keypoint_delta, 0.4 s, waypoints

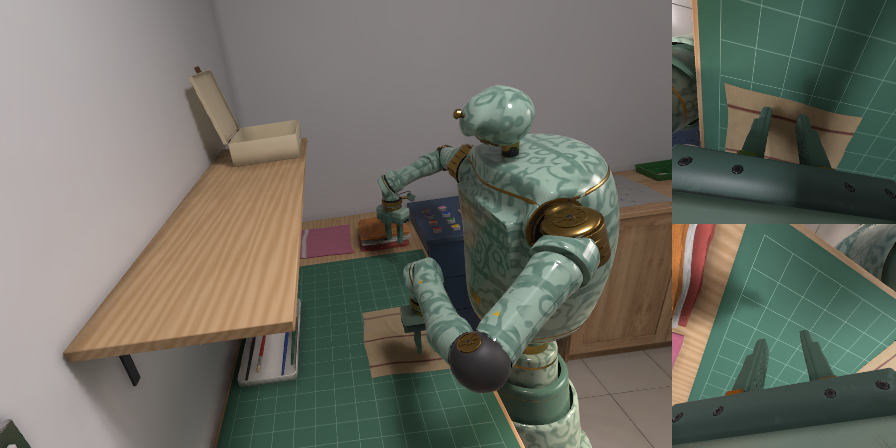R 117 695 1273, 0 100 0, 70 0 -71, 38. L 128 734 767, 1 100 1, -100 1 -5, 30. Base. Camera 1606, -6 43 90, 99 13 0

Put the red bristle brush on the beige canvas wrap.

R500500500 L500500500 B498496521
